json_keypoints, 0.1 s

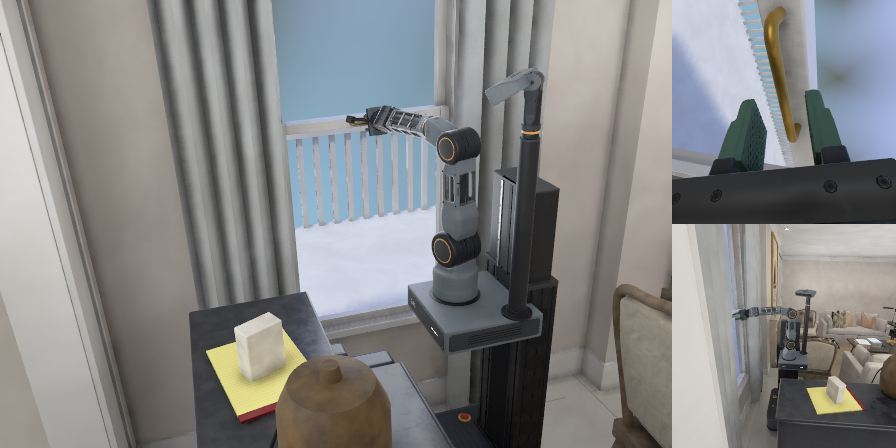R 163 -505 377, 1 -96 -27, 2 -27 96, 36. Camera 787 1500 891, -21 -89 -40, -97 25 -5
{"arm": {"points": [162.4, -389.4, 409.3, 162.8, -497.6, 350.5, 164.0, -512.4, 404.2]}}

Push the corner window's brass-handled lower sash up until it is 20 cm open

{"arm": {"points": [162.9, -409.7, 403.9, 163.3, -518.8, 348.1, 164.4, -532.0, 396.4]}}
